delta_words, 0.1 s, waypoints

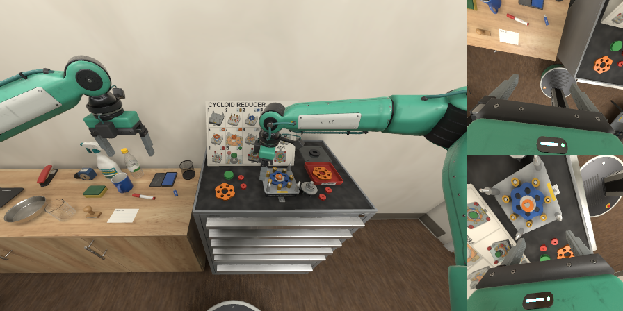R 115 418 420, -1 100 0, -25 0 -97, 86. L -310 294 366, 0 100 0, 100 0 1, 110. Base. Camera 531, 0 65 76, 100 0 0

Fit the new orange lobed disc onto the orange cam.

R left 82 down 20 near 20 cw 1 L left 1 tipaway 0 B500500500
